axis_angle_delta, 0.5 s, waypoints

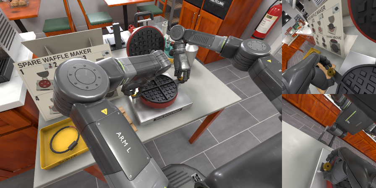R 531 -143 901, 0 0 -100, -98 18 0, 33, tips 15 23 124, 23 71 126, 7 71 126, -10 40 66, -21 39 59. L 530 133 902, 0 0 -100, -46 -89 1, 33, tips 15 -23 124, 23 -71 126, 6 -71 125, -10 -40 66, -21 -39 60. Base. Camera 133 266 1394, 59 -25 -77, -39 -92 0

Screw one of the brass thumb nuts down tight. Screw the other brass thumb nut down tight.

right position: 0.0 0.0 0.0; rotation: -0.10 0.06 -0.99 1.0; gripper: 2.2; thumb: 0.0 0.5 0.1; index: 0.0 -0.8 0.0; middle: 0.0 -0.8 0.0; ring: 0.0 0.0 0.0; little: 0.0 0.0 0.0
left position: 0.0 0.0 0.0; rotation: 0.00 0.12 -0.99 1.0; gripper: 2.2; thumb: 0.0 -0.4 0.0; index: 0.0 0.8 0.0; middle: 0.0 0.6 0.0; ring: 0.0 0.0 0.0; little: 0.1 0.0 -0.1
base: 0.0 0.0 0.0
